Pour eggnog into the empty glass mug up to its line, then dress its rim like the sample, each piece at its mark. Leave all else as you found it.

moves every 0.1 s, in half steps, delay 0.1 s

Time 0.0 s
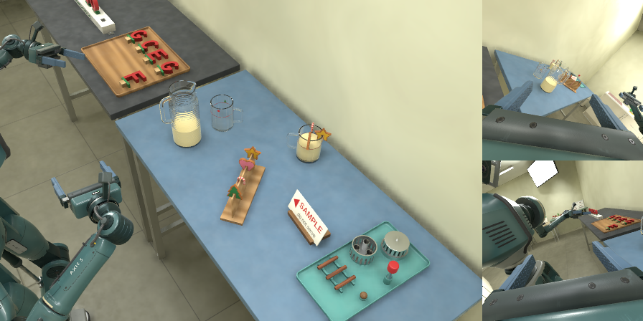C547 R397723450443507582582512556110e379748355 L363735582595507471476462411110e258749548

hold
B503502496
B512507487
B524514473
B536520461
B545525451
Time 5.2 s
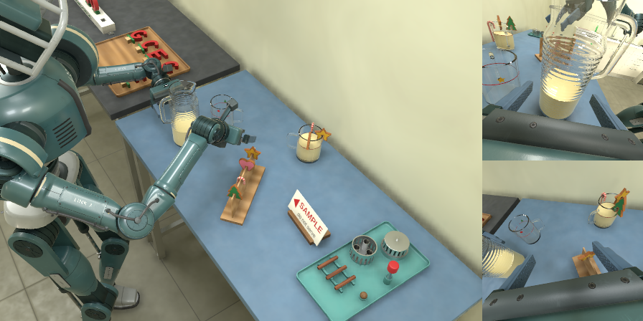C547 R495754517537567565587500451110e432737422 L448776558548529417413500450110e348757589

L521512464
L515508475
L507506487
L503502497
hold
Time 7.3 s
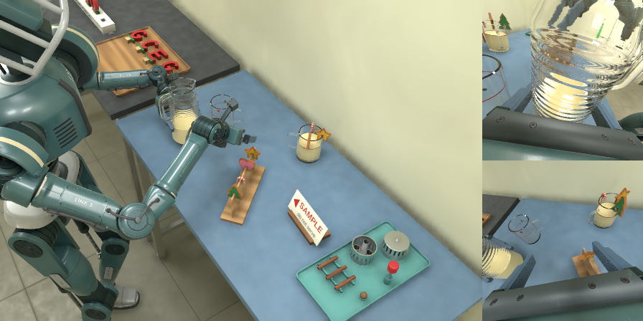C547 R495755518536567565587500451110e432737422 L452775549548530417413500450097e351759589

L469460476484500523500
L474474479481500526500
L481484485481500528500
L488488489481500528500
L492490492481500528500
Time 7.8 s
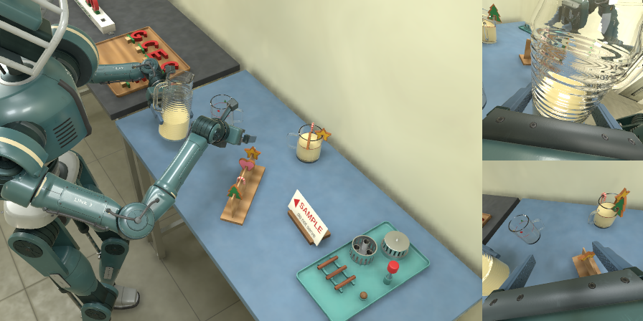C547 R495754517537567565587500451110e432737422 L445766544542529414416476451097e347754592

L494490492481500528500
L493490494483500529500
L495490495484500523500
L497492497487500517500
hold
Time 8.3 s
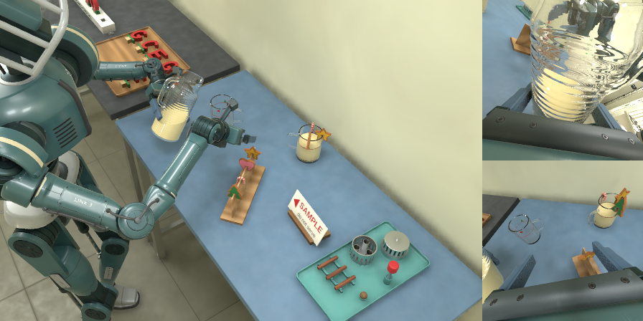C547 R495755517537567565587500451110e432737422 L443764542534525409426447457097e349752596

L498494500
hold
hold
hold
L500496500498500501500
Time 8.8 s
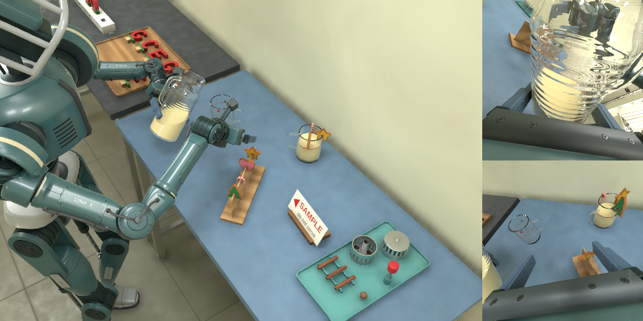C547 R495755517537567565587500451110e432737422 L443764542533524409429443459097e350752596

hold
L500498502497500505500
L500498502493500513500
L499500504487500519500
L499500504484500521500
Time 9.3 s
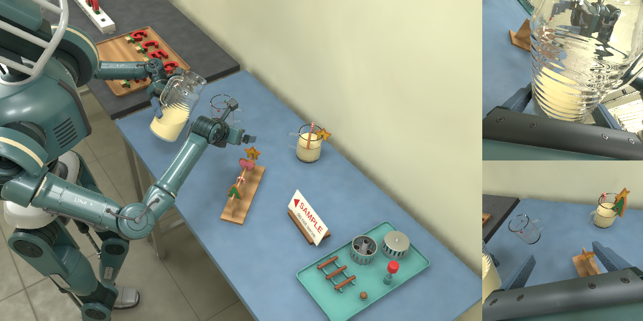C547 R495755517537567565587500451110e432737422 L443764542532523408432438461097e350752597

L501500504484500521500
L501500504486500523500
L501500504486500523500
L501500504486500523500
L501500504486498521500
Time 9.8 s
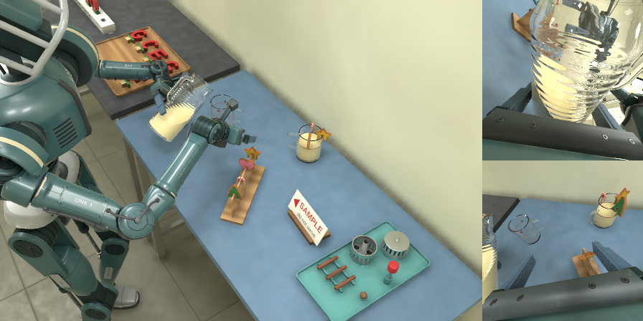C547 R495755517537567565587500451110e432737422 L443765543528518406446422469097e353751599

L501498504487498519500
L503498503487500517500
L505498503490500516500
L505492503490500516500
L505484503490500514500
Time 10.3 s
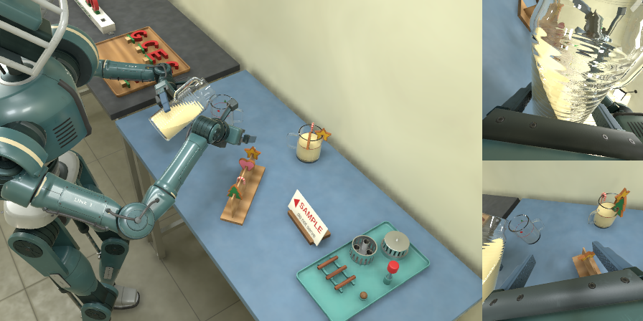C547 R495755517537567565587500451110e432737422 L444766544525512404463410479097e356751600

L507480504490500514500
L507478504490500514500
L505478503491500512500
L502478500492500508500
L502480500494500507500
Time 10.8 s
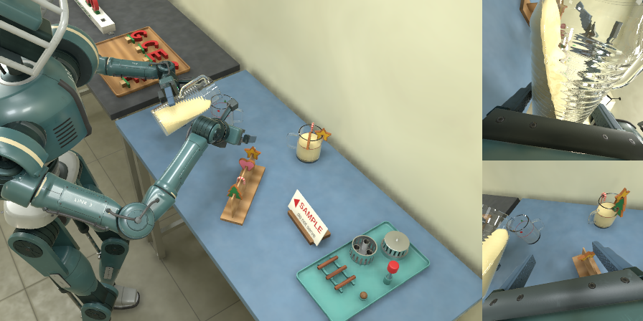C547 R495755517537567565587500451110e432737422 L446762545523508403477404486097e359749602

L502482500494500507500
L502482500497500505500
L500484500497500505500
hold
hold
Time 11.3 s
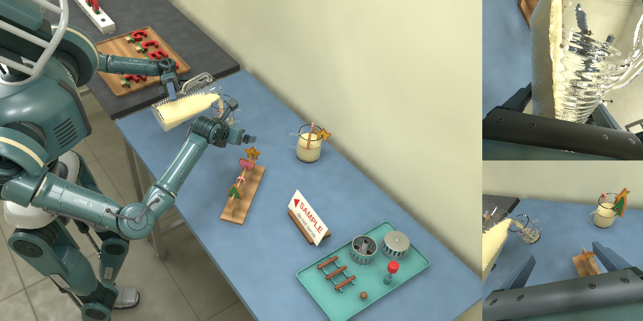C547 R495755517537567565587500451110e432737422 L447758546523505403485402491097e359748603

L500496500
hold
hold
hold
L498496500
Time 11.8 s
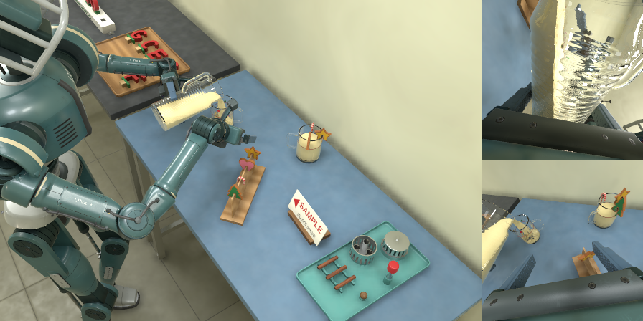C547 R495755517537567565587500451110e432737422 L447758546523505403486401492097e359748603

hold
hold
L499496498
hold
hold
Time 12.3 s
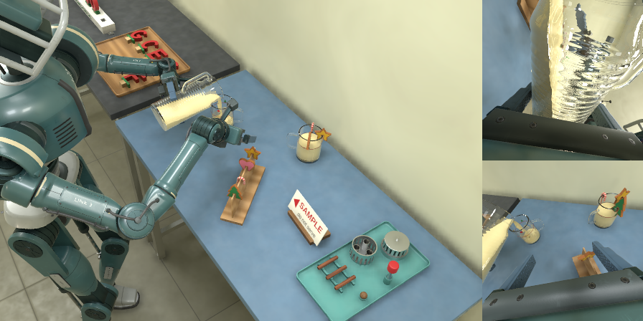C547 R495755517537567565587500451110e432737422 L446758546523505403486401492097e359748603

hold
hold
L500492500498500501500
L500488500497500503500
L501486502497500503500
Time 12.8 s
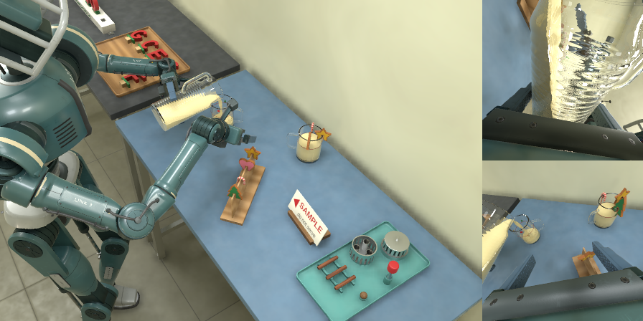C547 R495755517537567565587500451110e432737422 L446758545523504403487401492097e359748603

L501486502497500503500
L502486500495500505500
L500486500495500505500
L500488500497500503500
L502488500498500501500
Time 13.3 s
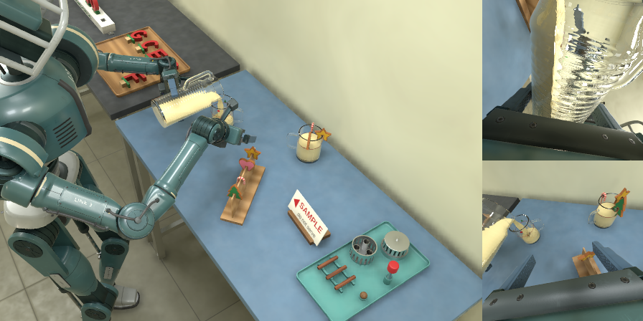C547 R495755517537567565587500451110e432737422 L447755546523502403493400496097e360747604

L500492500498500501500
hold
hold
L500496498500500498500
hold
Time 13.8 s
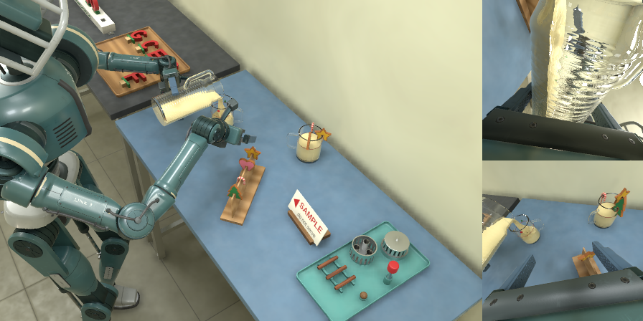C547 R495755517537567565587500451110e432737422 L447754546523501403495400497097e360747604

hold
hold
hold
hold
hold
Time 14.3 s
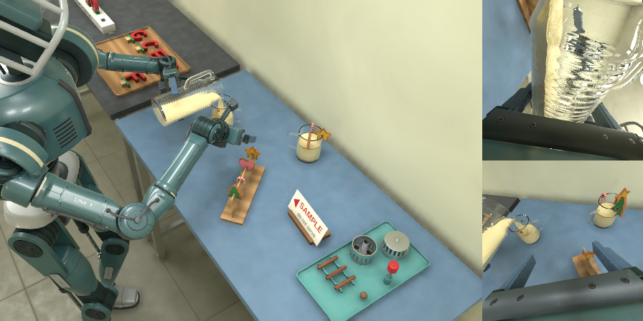C547 R495755517537567565587500451110e432737422 L447754546523502403495400497096e360747604

hold
hold
hold
hold
hold
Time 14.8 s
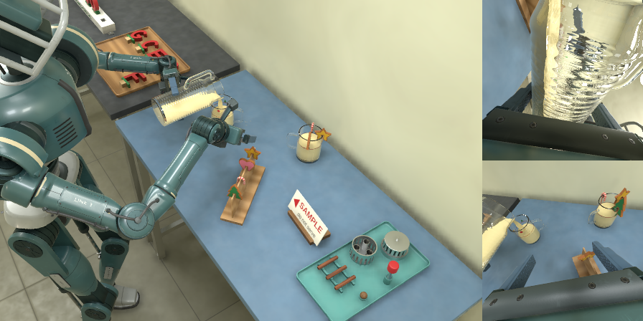C547 R495755517537567565587500451110e432737422 L447754546523502403495400497096e360747604

hold
hold
hold
hold
hold
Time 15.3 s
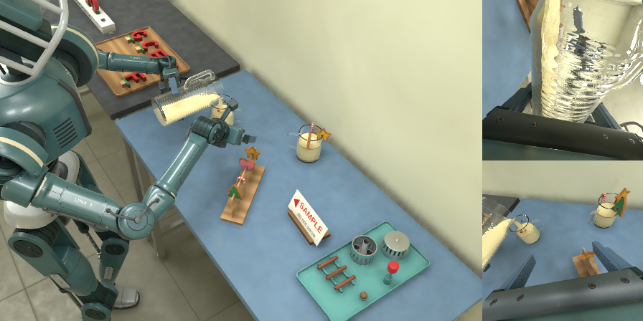C547 R495755517537567565587500451110e432737422 L447754546523502403495400497096e360747604

hold
hold
hold
hold
hold
